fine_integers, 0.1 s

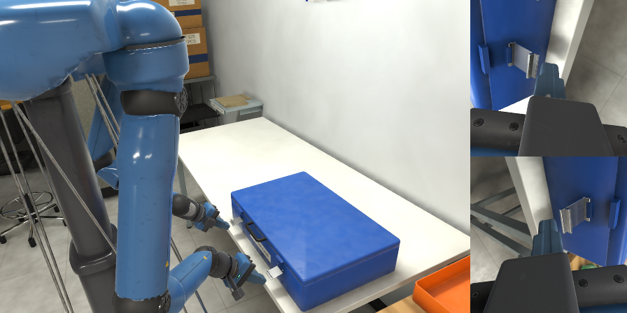R 313 -129 66, 74 0 -67, 67 0 74, 0. L 313 172 67, 74 0 -67, -67 0 -74, 0. Base. Camera 2 -805 850, 32 84 -43, 92 -39 -7
31254,-12920,6639,17274,17312,7661,0,31278,17157,6691,-17267,17227,-7640,0,0,0,0

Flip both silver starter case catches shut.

31957,-12921,6119,17284,17331,7647,0,31979,17157,6168,-17265,17208,-7665,0,11,-1,0
